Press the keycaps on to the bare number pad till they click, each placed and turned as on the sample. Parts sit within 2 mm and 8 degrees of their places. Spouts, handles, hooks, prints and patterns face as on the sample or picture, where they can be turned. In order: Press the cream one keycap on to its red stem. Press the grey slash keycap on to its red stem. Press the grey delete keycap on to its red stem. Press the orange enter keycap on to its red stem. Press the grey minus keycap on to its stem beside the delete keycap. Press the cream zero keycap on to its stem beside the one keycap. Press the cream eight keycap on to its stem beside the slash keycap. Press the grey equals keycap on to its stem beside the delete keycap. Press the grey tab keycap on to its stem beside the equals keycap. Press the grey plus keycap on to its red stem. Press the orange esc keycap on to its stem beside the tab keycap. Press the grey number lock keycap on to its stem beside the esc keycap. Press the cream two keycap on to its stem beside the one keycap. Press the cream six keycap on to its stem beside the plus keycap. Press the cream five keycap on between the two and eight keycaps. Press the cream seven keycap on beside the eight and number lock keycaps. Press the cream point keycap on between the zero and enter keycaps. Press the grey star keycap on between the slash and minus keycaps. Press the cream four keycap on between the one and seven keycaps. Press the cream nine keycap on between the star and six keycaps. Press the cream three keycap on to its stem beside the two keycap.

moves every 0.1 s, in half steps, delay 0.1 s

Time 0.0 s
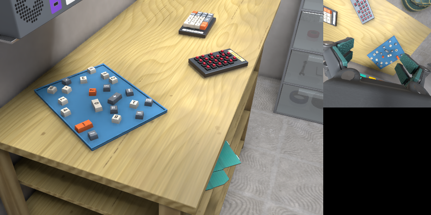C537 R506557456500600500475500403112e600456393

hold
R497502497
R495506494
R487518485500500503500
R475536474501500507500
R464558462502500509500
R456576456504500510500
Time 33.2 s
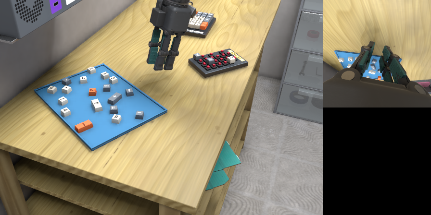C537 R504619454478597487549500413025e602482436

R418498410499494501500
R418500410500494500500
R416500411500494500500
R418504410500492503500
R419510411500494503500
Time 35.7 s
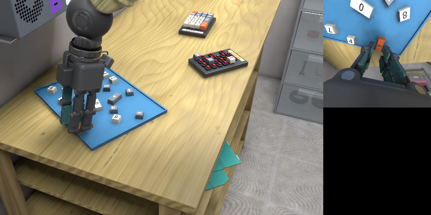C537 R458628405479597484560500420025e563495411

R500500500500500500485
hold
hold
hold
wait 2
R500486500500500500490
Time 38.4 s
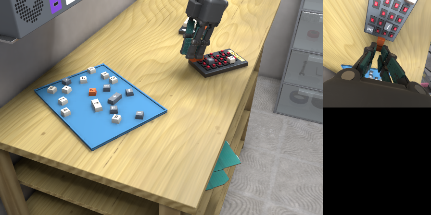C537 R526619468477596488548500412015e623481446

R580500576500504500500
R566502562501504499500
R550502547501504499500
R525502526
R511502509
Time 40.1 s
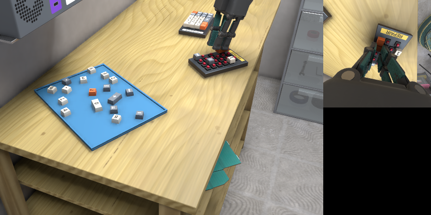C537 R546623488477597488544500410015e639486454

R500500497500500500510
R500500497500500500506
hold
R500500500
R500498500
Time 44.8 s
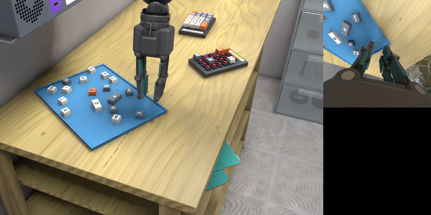C537 R499621424495597475597499477025e597491442

R476512457500484500500
R490508480499492501500
R496506493
R499504499
hold
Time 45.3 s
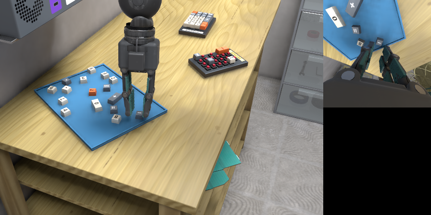C537 R492625414497597474599500490025e588494439

hold
hold
hold
hold
R501504499
R500512500
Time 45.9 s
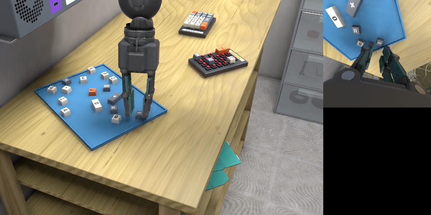C537 R492625414497597474599500490025e588495439

R500516500
R500516500500502500500
R500510500
hold
hold
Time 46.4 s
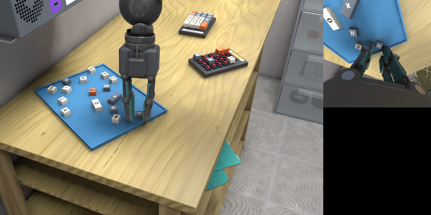C537 R492628414497597474599500489025e587496439

R500500500500500500485
hold
hold
hold
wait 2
R500486497500500500490
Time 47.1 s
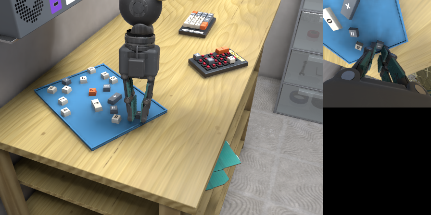C537 R492628414497597474599500489016e587496439

R501472499
R504464504500502500500
R509464513500506500500
R521470535500516500500
R536480559500526500500
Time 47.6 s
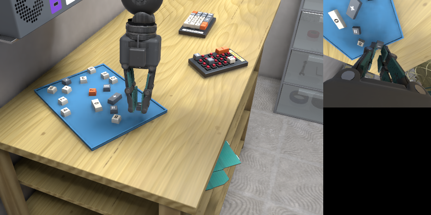C537 R493622415496597474599500487015e591493439

R548488578499534499500
R553496590499538499500
R554500594501542499500
R557502594501542499500
R555498595501542499500
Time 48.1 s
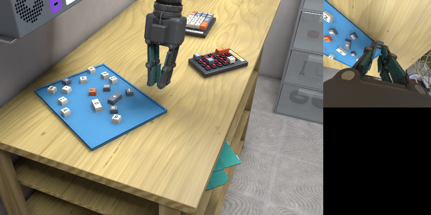C537 R505619436489596476590500457015e606489445

R555500595501542499500
R555500595501542499500
R556500597501540499500
R555500595501540499500
R554500591500540500500
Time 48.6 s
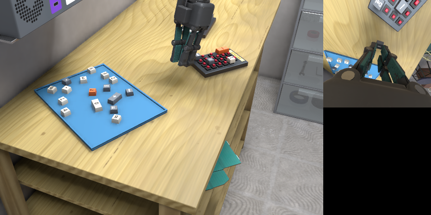C537 R520619462481597482567500425015e621486449

R545502575501532499500
R532502554501524499500
R517502531501514499500
R506504510
R501504501
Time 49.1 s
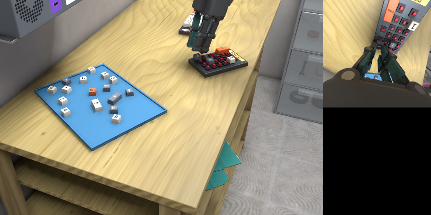C537 R531620480477597488545499411015e628485451

hold
R499500499
hold
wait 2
R500502497
R502504496501502501500
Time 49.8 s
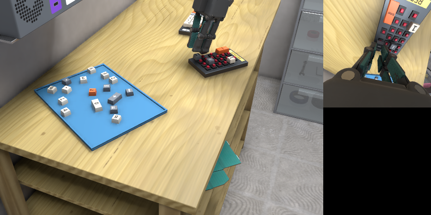C537 R531621481477597488545500411015e628485451

R502508496
R500510497500500500500
R500512500
R500510500
hold
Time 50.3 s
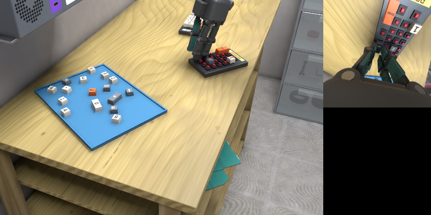C537 R531623480477597488544500410015e627486451

R500502497500500500510
R500500497500500500506
hold
hold
hold
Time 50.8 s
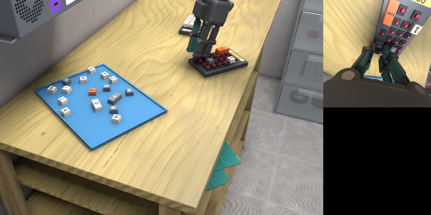C537 R531624480477597488544500410021e626487452

hold
R497490500
R496484498
R495488497
R495496497
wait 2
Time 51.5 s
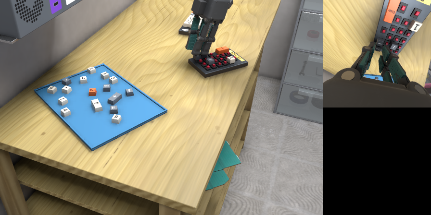C537 R530622480477597488544500410022e626486451

R501498499500500500479
hold
hold
hold
hold
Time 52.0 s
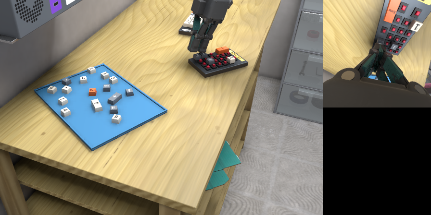C537 R530622480477597488544500410000e626486451

R500504497
R500512497
R499518499
R499522499
R496532498
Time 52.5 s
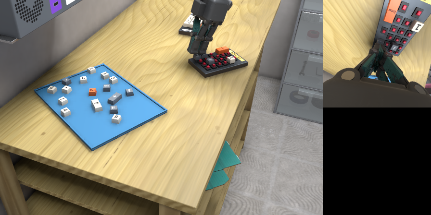C537 R530623480477597489544500410000e626486451

R496538498
hold
hold
R500516500
R500496500
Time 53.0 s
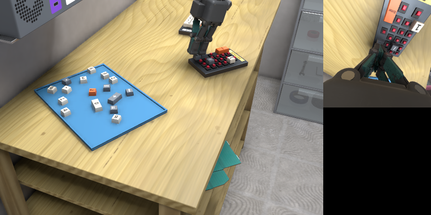C537 R530624480479597490544501410000e623486450

R500488500
R496482496500500503540
R481478482501500501540
R464480468500500500540
R441488451500502500500
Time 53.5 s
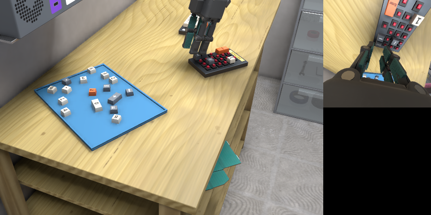C537 R527620478477597489544500410040e625485450

R422494436
R411496424500502500500
R407496419500502500500
R406498421
R406498423499502501500
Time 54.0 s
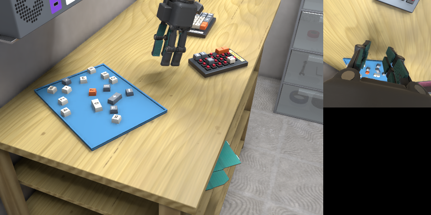C537 R505619460477597489543500410044e607483440

R406500423499504501500
R406500423
R407504422501502501500
R407508422501502501500
R410512425
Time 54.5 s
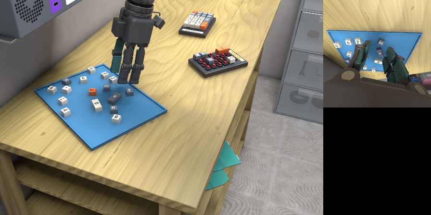C537 R482620441477597489541500409044e585485427

R419516436500502503500
R439516452
R462512469
R482508486500502500500
R493504495
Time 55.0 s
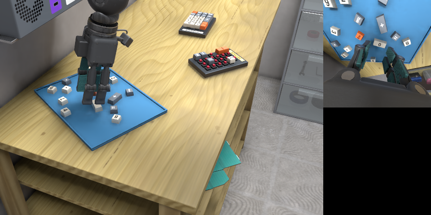C537 R463624426477597490539500408044e569491416

hold
hold
hold
hold
R500506497500498500500
R499512496
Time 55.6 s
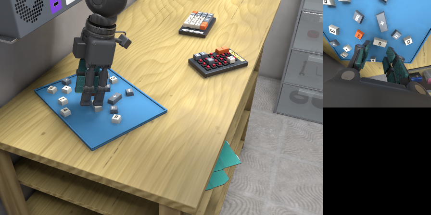C537 R463625425477597490539500408044e568492415

R497516497
R499516499
R500512500
hold
hold
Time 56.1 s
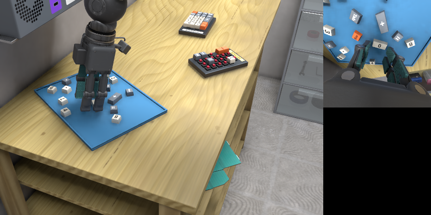C537 R462628425477597490540500408044e567494416

R501498499500500500484
hold
hold
hold
hold
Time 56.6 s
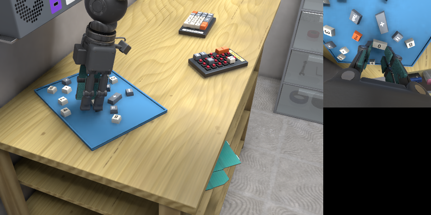C537 R462628425477597490540500408034e567494416

hold
R499488499500500500490
R501474499
R507462502
R517462507
R538468522500498500500
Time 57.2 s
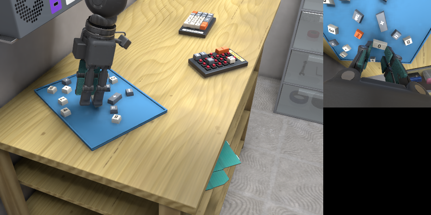C537 R463624425477597490540500408034e569491416

R563480538
R585490551
R597496556500498500500
R601500557
R600500559
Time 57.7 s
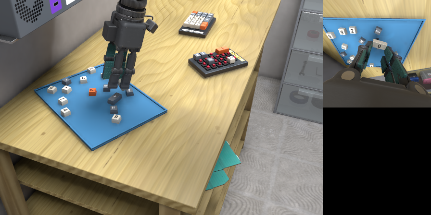C537 R481619436476596489541500409034e584484424

R600500559500498497500
R599500557
R600500559500498500500e577486536
R600500559500498500500e579488535
R600500559e580492533
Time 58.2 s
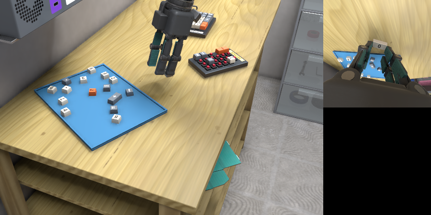C537 R508619451476596489542500409034e606479436

R600500559500498497500e582496532
R599500557e583498531
R597500558501498499500
R599500557
R594500555501498499500
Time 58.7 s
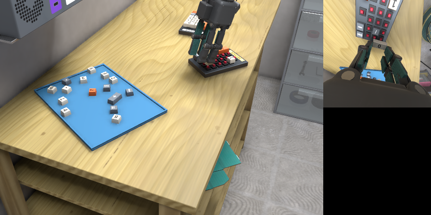C537 R532619465476596488544500410034e629478445

R578502546
R557502535
R530502519
R511502509
R501502501
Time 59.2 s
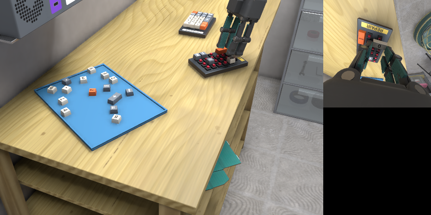C537 R553620477476596488545500411034e645479449

R500502500
hold
hold
hold
R500502500
R500506503
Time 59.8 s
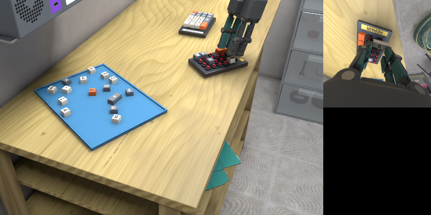C537 R553620478477597489545500411034e645480449

R500508503
R500510500
R500510497
R500510497
hold
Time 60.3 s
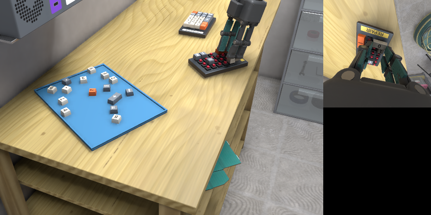C537 R553623478477597489545500411034e644481450

R499506499500500500510
R499502499500500500506
hold
hold
hold
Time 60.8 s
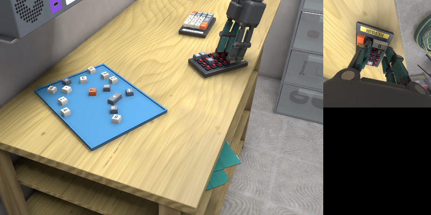C537 R553624478477597489545500411040e643481450

hold
hold
R499494499
R497488497
R496490496
R496496496
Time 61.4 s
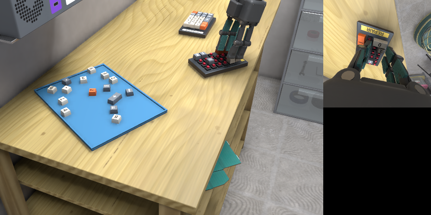C537 R553622478477597489545500411040e643481450

hold
hold
R500498500500500500460
hold
hold
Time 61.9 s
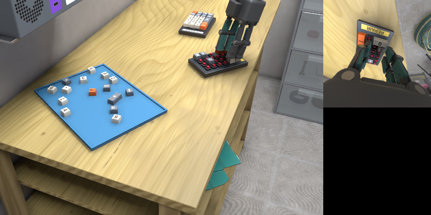C537 R553622478477597489545500411034e643480450

hold
hold
hold
R500500497
R500506497
R499512499
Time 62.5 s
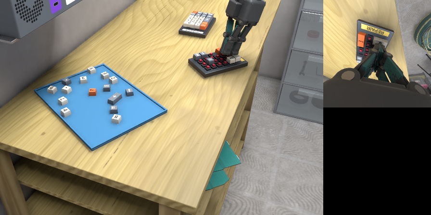C537 R553622478477597489545500411000e643480450

R499518499
R499526499
R497534497
R496538498
R496538498
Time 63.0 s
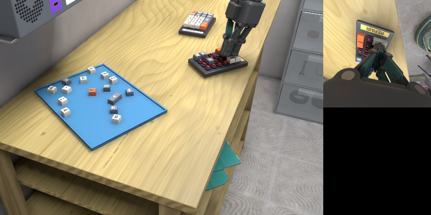C537 R553623478478597490545501411000e641481450

hold
hold
R499518499494500505500
R500500500
R500490500
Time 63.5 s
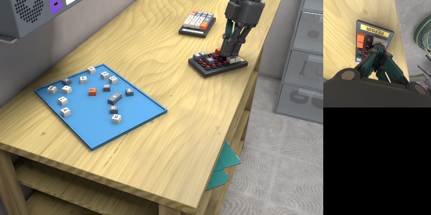C537 R553623478478597489545500411000e640480449

R496484496500498503519
R483480481501494501500
R464480465500490500500
R441486445500484500500
R422492430500476500500
